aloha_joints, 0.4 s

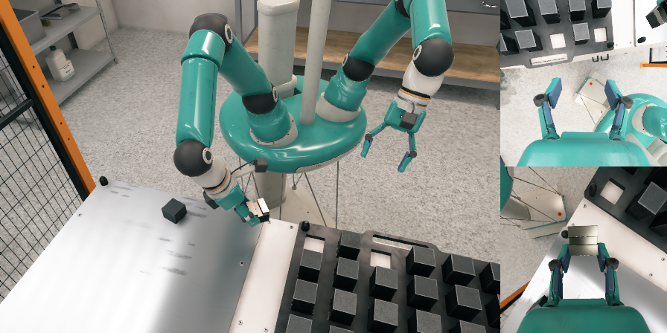R joints 39 16 92 9 72 -122, 399 -420 95, 8 45 -89, 98 -17 0, 45. L joints -38 37 76 -3 61 -18, 490 -121 200, 11 -37 -92, -83 -55 12, 74. Torso joints 531. Camera 856 -659 747, -63 34 -70, 48 88 -1
[-0.655, 0.648, 1.320, -0.053, 1.064, -0.307, 0.77, 0.675, 0.281, 1.612, 0.153, 1.262, -2.135, 0.47, 0.531]

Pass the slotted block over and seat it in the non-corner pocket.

[-0.599, 0.696, 1.292, 0.086, 1.012, -0.717, 0.77, 0.427, 0.324, 1.633, 0.152, 1.196, -1.966, 0.36, 0.531]
